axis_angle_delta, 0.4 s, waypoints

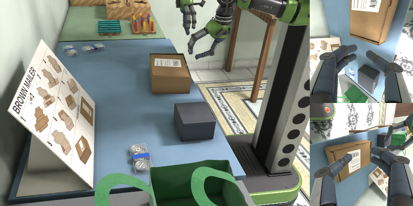R 393 -79 1005, -1 69 -72, -1 72 69, 40, tips 0 -29 145, 12 28 146, -12 27 146. L 417 125 979, 64 -5 -77, -76 6 -64, 19, tips 0 19 145, 12 -18 146, -12 -18 147. Base. Camera 722 1138 1416, -13 -83 -54, -99 14 2

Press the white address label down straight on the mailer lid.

done
